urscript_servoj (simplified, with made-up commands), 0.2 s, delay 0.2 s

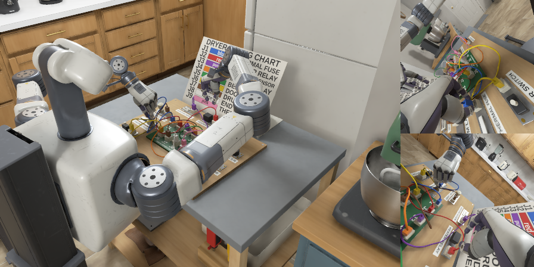R joints 99 12 -94 54 122 -65 -43, 656 29 123, 0 0 -100, 17 99 0, 10, tips 15 29 125, 15 65 125, 6 44 74, -10 40 66, -22 40 59. L joints 83 64 -81 102 119 -65 -71, 514 226 56, 22 -8 -97, 14 99 -5, 3, tips 15 -35 124, 16 -61 125, 7 -45 63, -10 -43 56, -22 -42 51. Torso joints 601. Base. Camera -329 -634 789, 66 48 -57, 58 -82 -2
right: servoj([1.7308, 0.2077, -1.6365, 0.9432, 2.1373, -1.1347, -0.7494])
right: rq_move(228)
right: set_thumb([0.015, 0.029, 0.125])
right: set_index([0.015, 0.065, 0.125])
right: set_middle([0.006, 0.044, 0.074])
right: set_ring([-0.010, 0.040, 0.066])
right: set_little([-0.022, 0.040, 0.059])
left: servoj([1.4463, 1.1186, -1.4055, 1.7802, 2.0725, -1.1325, -1.2310])
left: rq_move(248)
left: set_thumb([0.015, -0.035, 0.124])
left: set_index([0.016, -0.061, 0.125])
left: set_middle([0.007, -0.045, 0.063])
left: set_ring([-0.010, -0.043, 0.056])
left: set_little([-0.022, -0.042, 0.051])
set_torso([0.601])
set_base([0.000, 0.000, 0.0000])

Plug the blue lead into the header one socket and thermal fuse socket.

right: servoj([1.7297, 0.2045, -1.6364, 0.9376, 2.1377, -1.1362, -0.7517])
right: set_index([0.015, 0.064, 0.125])
right: set_middle([0.007, 0.044, 0.075])
right: set_ring([-0.010, 0.040, 0.065])
right: set_little([-0.021, 0.040, 0.059])
left: servoj([1.4300, 1.1033, -1.3912, 1.7366, 2.1104, -1.1806, -1.3218])
left: rq_move(254)
left: set_thumb([0.017, -0.052, 0.118])
left: set_index([0.018, -0.044, 0.120])
set_base([0.000, 0.000, 0.0001])
